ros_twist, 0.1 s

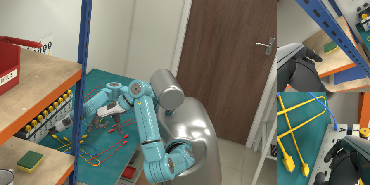R 704 -155 821, 49 -47 -73, 69 72 0, 16, tips 17 26 106, 17 69 108, 6 43 74. L 475 299 1151, 0 0 -100, -100 0 0, 72, tips 15 12 123, 16 -105 124, 6 -44 74. Base. Camera 555 1476 1938, -14 -88 -46, -99 8 14

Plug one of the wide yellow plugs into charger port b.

right_twist: {linear: {x: -0.003, y: -0.007, z: 0.002}, angular: {x: 0.03, y: -0.03, z: 0.00}}
right_gripper: {position: 0.016}
right_thumb: {thumb_x: 0.000, thumb_y: 0.000, thumb_z: 0.000}
right_index: {index_x: 0.000, index_y: 0.000, index_z: 0.000}
right_middle: {middle_x: 0.000, middle_y: 0.000, middle_z: 0.000}
left_twist: {linear: {x: 0.000, y: 0.000, z: 0.000}, angular: {x: 0.00, y: 0.00, z: 0.00}}
left_gripper: {position: 0.072}
left_thumb: {thumb_x: 0.000, thumb_y: 0.000, thumb_z: 0.000}
left_index: {index_x: 0.000, index_y: 0.000, index_z: 0.000}
left_middle: {middle_x: 0.000, middle_y: 0.000, middle_z: 0.000}
cmd_vel: {linear: {x: 0.000, y: 0.000}, angular: {z: 0.00}}
